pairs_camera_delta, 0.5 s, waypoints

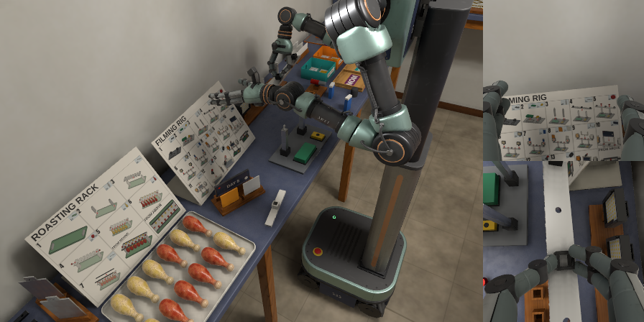R 162 -382 1504, -12 91 39, -84 -30 46, 13, tips 0 -15 143, 12 14 145, -12 17 146. L -43 -235 1136, -78 -20 59, 59 -52 61, 126, tips 0 75 145, 12 -74 147, -12 -74 147. Base. Camera 1000, -11 -71 -69

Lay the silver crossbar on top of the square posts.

R: position x=+1 y=+2 z=-8 rotation rx=+0.3 ry=-0.1 rz=+0.0 grip=-13 thumb thumb_x=+0 thumb_y=+29 thumb_z=-16 index index_x=+0 index_y=-24 index_z=-12 middle middle_x=+0 middle_y=-31 middle_z=-16 | L: position x=+2 y=+5 z=-6 rotation rx=+0.3 ry=+0.0 rz=+0.0 | base forward=-77 left=+86 turn_left=+0.0
